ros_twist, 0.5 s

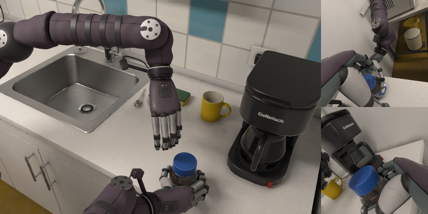R 734 -20 69, 45 83 -34, 88 -48 0, 67, tips 15 3 140, 21 85 141, 4 85 141, -13 85 136, -28 82 121. L 674 45 178, 0 0 -100, 10 99 0, 82, tips 15 6 140, 21 -91 141, 4 -92 140, -12 -93 136, -27 -96 121. Camera 535 -492 709, 21 75 -62, 97 -25 2

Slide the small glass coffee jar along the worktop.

right_twist: {linear: {x: -0.076, y: 0.088, z: -0.009}, angular: {x: 0.00, y: 0.00, z: 0.00}}
right_gripper: {position: 0.052}
right_thumb: {thumb_x: 0.000, thumb_y: 0.000, thumb_z: 0.000}
right_index: {index_x: 0.000, index_y: 0.000, index_z: 0.000}
right_middle: {middle_x: 0.000, middle_y: 0.000, middle_z: 0.000}
right_ring: {ring_x: 0.000, ring_y: 0.000, ring_z: 0.000}
right_little: {little_x: 0.000, little_y: -0.003, little_z: 0.000}
left_twist: {linear: {x: -0.001, y: 0.001, z: -0.014}, angular: {x: 0.00, y: 0.00, z: 0.00}}
left_gripper: {position: 0.086}
left_thumb: {thumb_x: 0.000, thumb_y: 0.000, thumb_z: 0.000}
left_index: {index_x: 0.000, index_y: 0.000, index_z: 0.000}
left_middle: {middle_x: 0.000, middle_y: 0.000, middle_z: 0.000}
left_ring: {ring_x: 0.000, ring_y: 0.000, ring_z: 0.000}
left_little: {little_x: 0.000, little_y: 0.000, little_z: 0.000}
